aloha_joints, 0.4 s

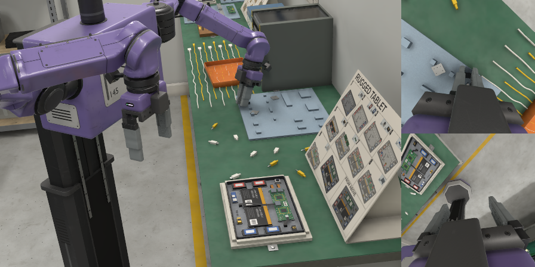R joints 153 66 48 129 -27 -110 89, 370 -248 333, 0 0 -100, 0 -100 0, 94. L joints 87 120 60 98 74 88 7, 159 581 29, -17 -30 -94, -87 50 0, 17. Torso joints 818. Base. Camera 1003 -1065 882, -47 75 -46, 87 49 -8
[1.516, 2.098, 1.050, 1.704, 1.286, 1.540, 0.117, 0.18, 2.670, 1.156, 0.830, 2.249, -0.470, -1.915, 1.553, 1.00, 0.818, 0.000, 0.000, 0.000]

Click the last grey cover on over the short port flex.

[1.475, 2.125, 1.209, 1.927, 1.212, 1.666, 0.238, 0.16, 2.668, 1.154, 0.830, 2.246, -0.471, -1.914, 1.551, 1.00, 0.818, 0.000, 0.000, 0.000]
